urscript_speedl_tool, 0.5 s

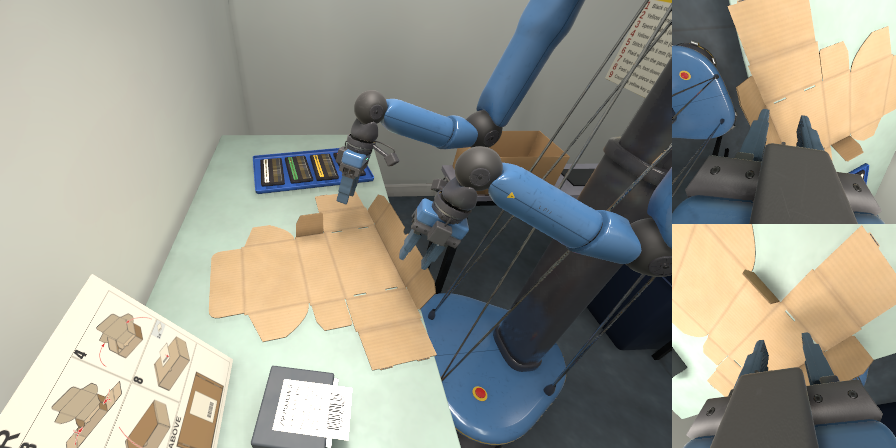R 37 508 707, -21 96 -17, 33 23 92, 48. L 177 508 486, -33 94 -4, -92 -31 24, 40. Base. Camera 635, 1 65 76, 100 -2 0

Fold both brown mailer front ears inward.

speedl(in_tool([-0.093, 0.182, -0.029, 0.10, 0.29, 1.23]), a=5) # right
rq_move(146) # right
speedl(in_tool([0.021, -0.124, 0.008, -0.26, 0.11, -0.86]), a=5) # left
rq_move(146) # left
set_base([0.000, 0.000, 0.000])
